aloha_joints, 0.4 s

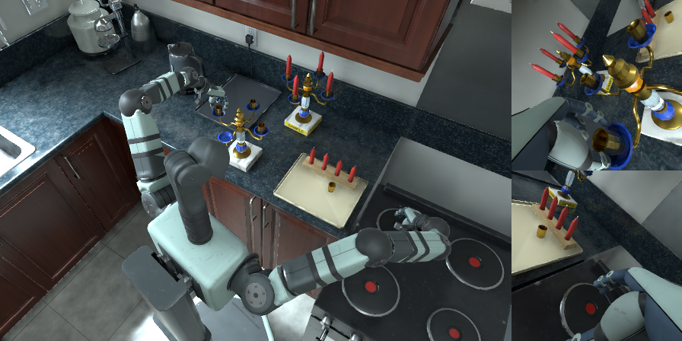R joints 130 29 -21 65 -51 -38 -16, 580 -364 150, -12 23 -97, 90 44 0, 74, tips 12 -4 104, 20 83 105, 5 83 105, -8 34 55. L joints 164 32 -20 89 -9 -40 -49, 515 425 246, 0 1 -100, -93 36 1, 14, tips 0 -21 105, 24 -57 106, 5 -38 58, -8 -35 52. Torso joints 768. Base. Camera -175 -429 1212, 45 43 -78, 68 -74 -1
[2.867, 0.551, -0.355, 1.561, -0.164, -0.699, -0.852, 0.17, 0.000, -0.021, 0.105, 0.024, -0.057, 0.106, 0.005, -0.038, 0.058, -0.008, -0.035, 0.052, 2.265, 0.504, -0.367, 1.135, -0.889, -0.658, -0.283, 0.92, 0.012, -0.004, 0.104, 0.020, 0.083, 0.105, 0.005, 0.083, 0.105, -0.008, 0.034, 0.055, 0.768, 0.000, 0.000, 0.000]

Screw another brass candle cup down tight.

[2.867, 0.551, -0.355, 1.561, -0.164, -0.699, -0.852, 0.10, 0.014, -0.026, 0.103, 0.013, -0.051, 0.104, 0.005, -0.038, 0.058, -0.008, -0.035, 0.052, 2.266, 0.503, -0.367, 1.136, -0.889, -0.658, -0.283, 0.92, 0.012, -0.005, 0.105, 0.020, 0.082, 0.105, 0.005, 0.083, 0.105, -0.008, 0.034, 0.055, 0.768, 0.000, 0.000, 0.000]
